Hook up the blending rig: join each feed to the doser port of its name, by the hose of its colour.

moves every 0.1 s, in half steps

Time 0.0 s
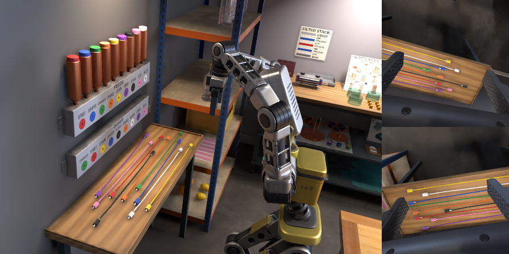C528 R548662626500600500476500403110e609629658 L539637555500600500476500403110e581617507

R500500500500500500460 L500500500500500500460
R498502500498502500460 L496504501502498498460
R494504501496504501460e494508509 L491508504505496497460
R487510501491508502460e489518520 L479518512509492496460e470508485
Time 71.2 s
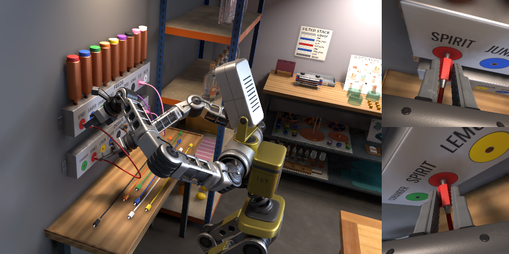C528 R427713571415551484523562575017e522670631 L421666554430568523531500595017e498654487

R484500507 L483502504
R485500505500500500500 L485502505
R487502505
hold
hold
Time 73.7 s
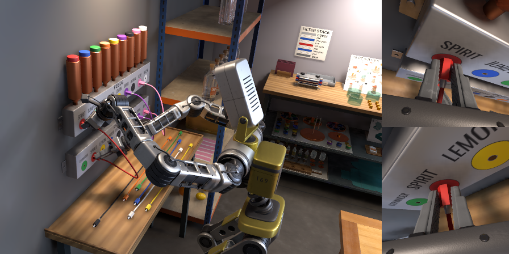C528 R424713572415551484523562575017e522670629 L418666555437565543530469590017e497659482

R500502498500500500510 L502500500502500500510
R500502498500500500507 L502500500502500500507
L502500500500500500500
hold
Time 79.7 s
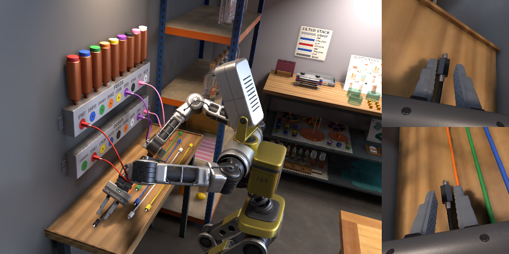C528 R479751657498559580589538474024e525676650 L438751525454560434412462527024e482678504

R491514523490502469500 L483514486490502469500
R491514521489502467500 L484514488491502465500
R491512514489500467500 L487512493491500465500
R494512507490500469500 L490512498490500469500
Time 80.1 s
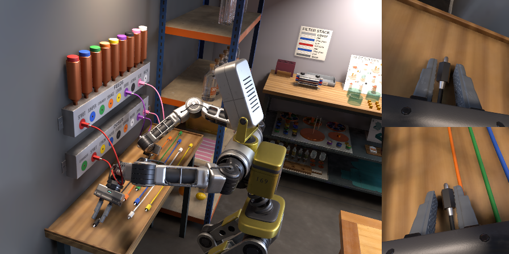C528 R477754661514564575595513471024e524681650 L435754523469564430405487529024e481681505

R495510503493500474500 L496510501491500474500
R493508503496500481500 L498508502494500482500
R491506502497500487500 L498508500496500489500
R494510501 L498510500
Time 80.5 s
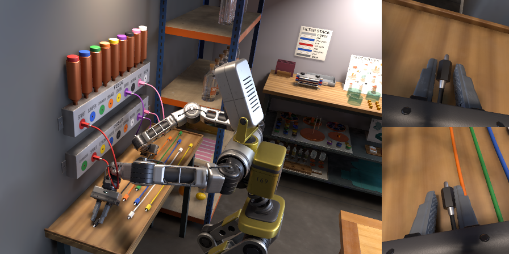C528 R476755661523565573596500471025e523687646 L435756523477565427404500530024e480683510

R498514500 L500510500
L500508502
R500502500
L500500500
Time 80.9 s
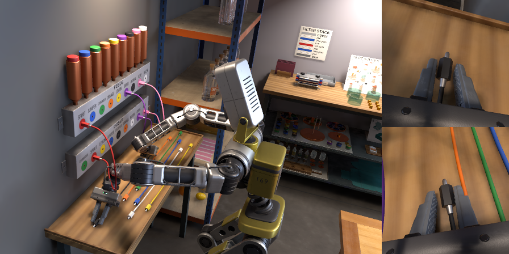C528 R476757661522565573596500471024e522688645 L434757523477565427405500530024e480684510

R500500500500500500476 L500500500500500500476
hold
hold
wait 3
R500498500501500504500 L500498498502500502500
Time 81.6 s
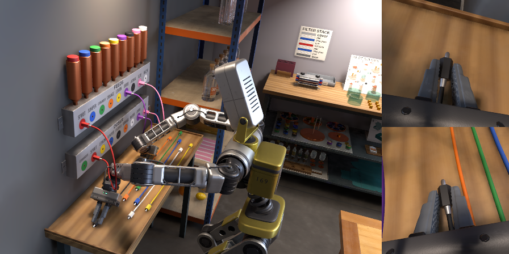C528 R476757661522565573596500471017e522688645 L434757523477565427405500530017e480684510

R502496500502500509500 L502494498502500509500
R504492499505500515500 L502490498504500517500
R504488499507500524500 L504488499507500522500
R504482499510500531500e512476529 L504484499510500529500
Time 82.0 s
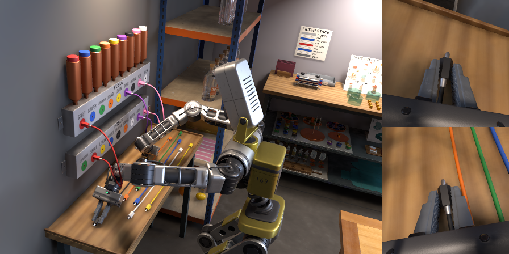C528 R476756661515564575595512471017e524684649 L435755523470565430405488530017e480683507

R505480497511500533500 L506480499511500535500
R507480497511500535500 L507480497510500537500
R513480497511500535500 L511482496511500535500
R528480494511498535500 L524482493511498535500
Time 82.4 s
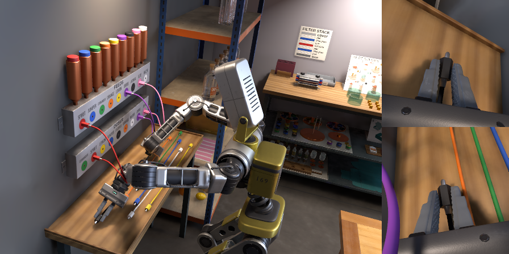C528 R478751660498560580589538474017e526679654 L437751522453560435412461528017e482680500

R547480490514494530500 L539482488510498531500e510492472
R575482486515490518500 L557490484506496518500e510492472
R594484482513488505500e512468509 L574496479503494505500e510494472
R603482480510488494500e510466500 L584498480502492492500e512498472
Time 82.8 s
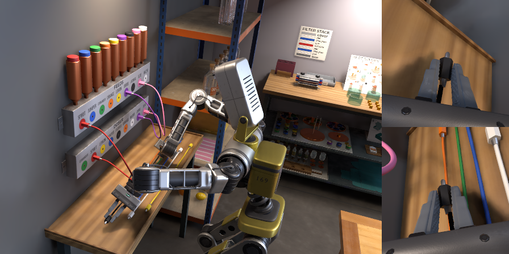C528 R492747657483551585583553485017e529672657 L449749519446556437418447523017e485679494

R605478480509490486500e509468498 L590500481501492484500e512500472
R604472482507492477500e510472500 L594500484501490476500e511500476
R600462483506494473500e512456492 L597498489500488471500e508500483
R589442485501496467500e524426483 L597494495497490469500e503498495
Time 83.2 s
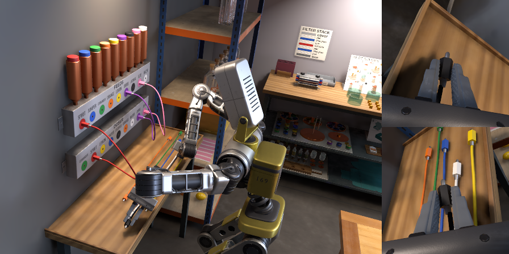C528 R514741653483549586591542494017e532664657 L469748516459564435410460517017e487678489

R577426486498498465500e541412491 L595490505493494466500
R557412490491498465500e565402502 L587486521491500465500e486492534
R537402492486498468500e584408520 L576482537488506469500e478474565
R520398492481494473500e594424537 L563476557490514473500e478448600
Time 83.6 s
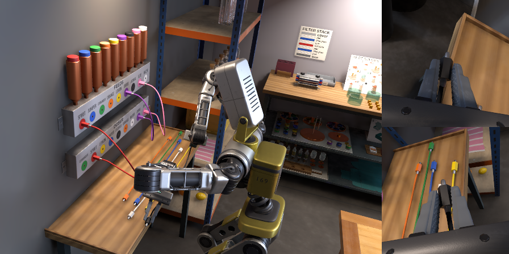C528 R527723650493556582598519495017e545644657 L487746520474568431403483519017e484676496

R510400494480488479500e602432531 L552472573491524476500e486436618
R499410496483484486500e595450525 L539468584494530482500e499434618
R491420494484480488500e578474529 L528468586497534487500e509444606
R487432495486480491500 L516468583500536490500e518452586
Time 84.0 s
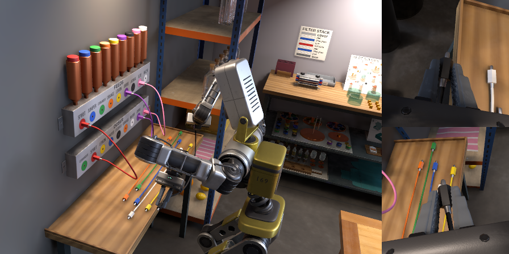C528 R527703649492568573600507505017e565634664 L496739536469567433408496539017e484663520

R483440494489480495500 L509470582502538492500e525450573
R481446494491478496500 L503470579503538495500e526458559
R479450495493478496500 L501470578503538495500e530458552
R477456495495478497500 L497472577503538495500e535456545
